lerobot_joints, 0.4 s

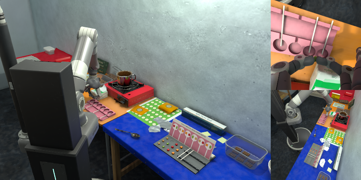R joints 1 48 15 92 -24 46 -58, 654 122 52, 2 6 -100, 43 90 6, 3, tips 0 -16 158, 30 115 165, 0 10 160, -30 119 162. Torso joints 631. Base. Camera -798 -481 917, 87 17 -46, 18 -98 -1
{"j1.pos": 0.5, "j2.pos": 48.2, "j3.pos": 14.7, "j4.pos": 92.1, "j5.pos": -24.2, "j6.pos": 45.9, "j7.pos": -58.0, "grip.pos": 2, "thumb_x.pos": 0.0, "thumb_y.pos": -15.8, "thumb_z.pos": 158.0, "index_x.pos": 30.3, "index_y.pos": 114.5, "index_z.pos": 165.5, "middle_x.pos": 0.0, "middle_y.pos": 10.5, "middle_z.pos": 160.3, "ring_x.pos": -30.3, "ring_y.pos": 118.7, "ring_z.pos": 162.4, "t1.pos": 631.5, "forward.pos": 0.0, "left.pos": 0.0, "turn_left.pos": 0.0}

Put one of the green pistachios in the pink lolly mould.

{"j1.pos": -0.7, "j2.pos": 49.8, "j3.pos": 14.6, "j4.pos": 90.2, "j5.pos": -24.3, "j6.pos": 45.5, "j7.pos": -57.0, "grip.pos": 0, "thumb_x.pos": 0.0, "thumb_y.pos": -14.7, "thumb_z.pos": 157.3, "index_x.pos": 30.3, "index_y.pos": 114.5, "index_z.pos": 165.5, "middle_x.pos": 0.0, "middle_y.pos": 7.4, "middle_z.pos": 158.7, "ring_x.pos": -30.3, "ring_y.pos": 119.1, "ring_z.pos": 161.7, "t1.pos": 631.5, "forward.pos": 0.0, "left.pos": 0.0, "turn_left.pos": 0.0}
